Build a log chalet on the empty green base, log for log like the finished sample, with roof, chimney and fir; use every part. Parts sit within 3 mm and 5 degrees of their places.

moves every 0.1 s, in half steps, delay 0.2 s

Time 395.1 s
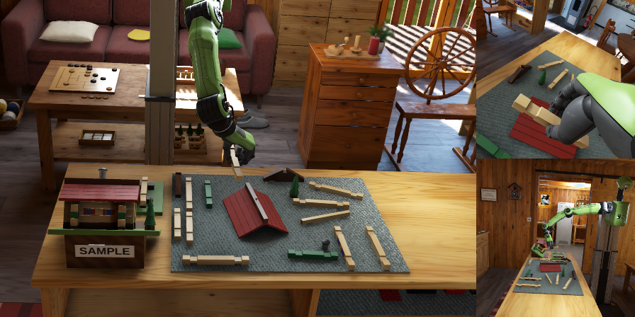C529 R510707620488597522597507524013t515532624i524560626m506561625r490543555e481617656

B441500501
B446500501
B451500501
B456500501
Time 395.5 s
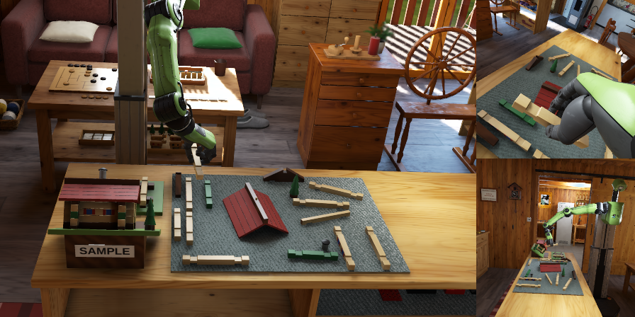C529 R487707618488597522597507525013t515532624i524560626m506561625r490543555e454617654

B462500501
B468500500
B475500500
B482500500
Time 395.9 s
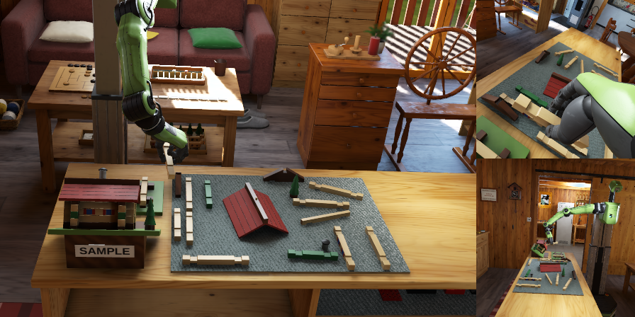C529 R467707616488597522597507525013t515532624i524560626m506561625r490543555e436617652

B489500500
hold
hold
R500500503
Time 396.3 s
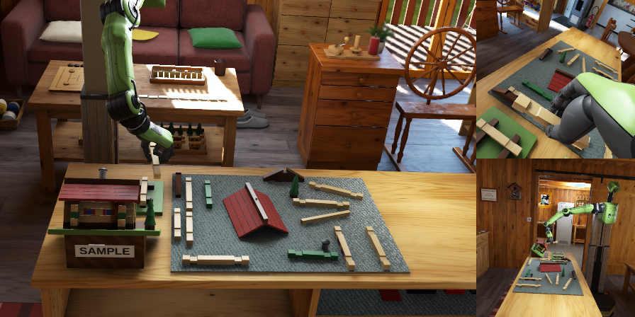C529 R457707615488597522597506525013t515532624i524560626m506561625r490543555e428617651

R485496511506496497500
R462494521513492494500
R433494536518488487500
R408496551522486483500
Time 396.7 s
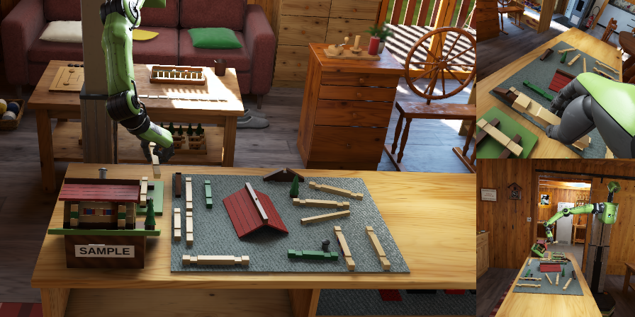C529 R456707616488597523596506526013t515532624i524560626m506561625r490543555e427617651

R397516556517492480500
R397540556508500482500
R410572549496512487500
R423594540485520495500
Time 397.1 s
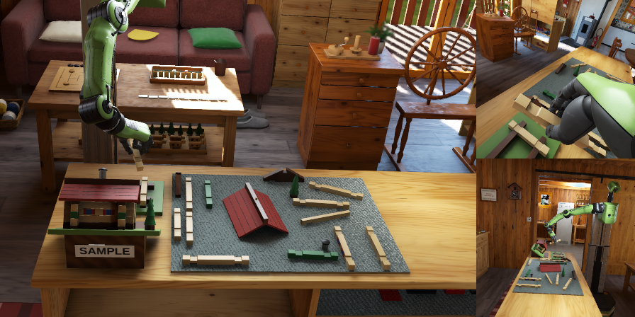C529 R439707626497594534594491533013t515532624i524560626m506561625r490543555e416623654

R438610530476526506500
R449614522472528514500
R462600515474526516500
R474580510477520516500
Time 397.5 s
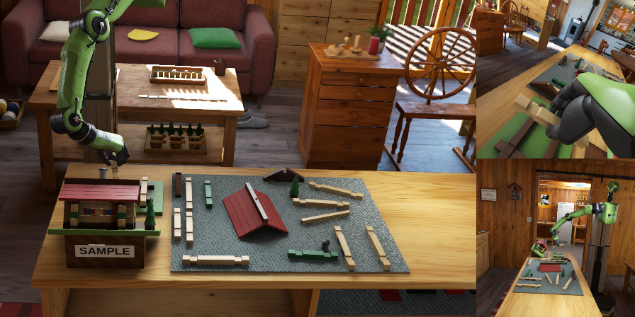C529 R423726634505596526597489522013t515532624i524560626m506561625r490543555e402632662

R486556505481510509500
R494538503486504502500
R500520500492500500500
hold
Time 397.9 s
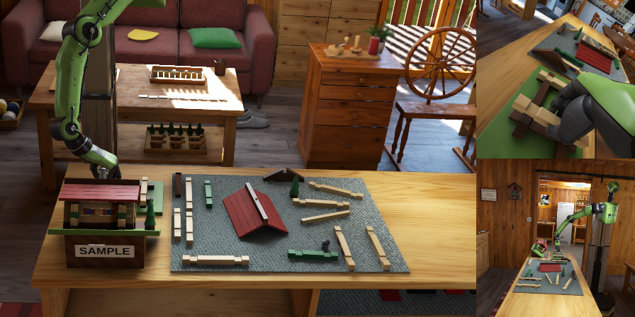C529 R417744636499600509600500509013t515532624i524560626m506561625r490543555e396638668

hold
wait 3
R499498499
hold
hold
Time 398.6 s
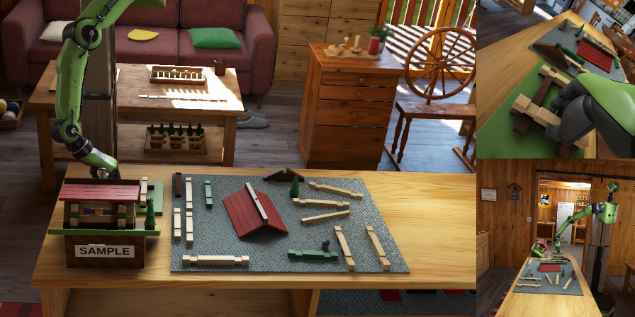C529 R417746636499600506600501509013t515532624i524560626m506561625r490543555e396640669

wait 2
R499500501
R499502501499502499500
R499508501
R501510501496502498500
R501510501496500498500
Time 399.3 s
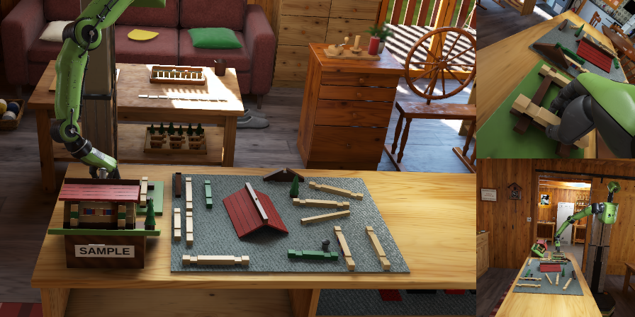C529 R416746636499600506600500508013t515532624i524560626m506561625r490543555e396640670

R499510501496500498500
R499508501496498498500
R499506501
R500504500497500500500
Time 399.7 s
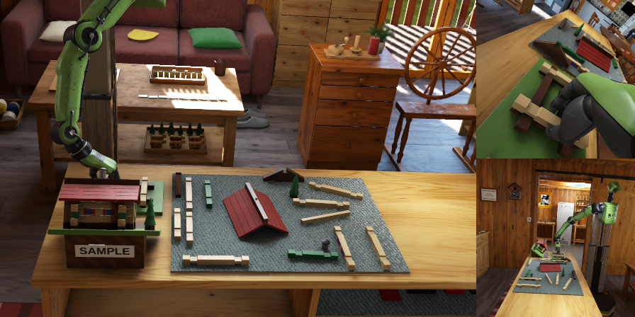C529 R416748636500600503600499508013t515532624i524560626m506561625r490543555e396642671

Rt501512497i498492497m500494498
hold
hold
Rt500506498i499496499m500497499
